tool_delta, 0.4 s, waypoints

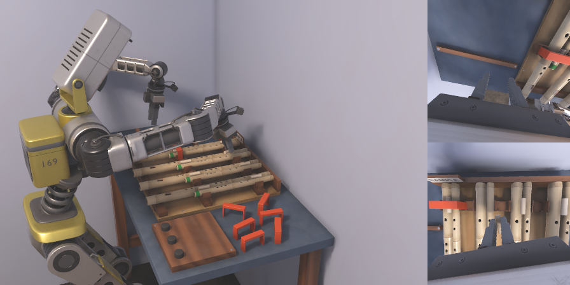R 57 877 1669, 28 94 19, 57 0 -82, 11. L -251 841 1854, -16 98 -6, 37 0 -93, 40. Base. Camera 988, 0 45 89, 100 0 0

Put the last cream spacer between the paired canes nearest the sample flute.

R541471523492501525497 L500500500500500501500 B500500500
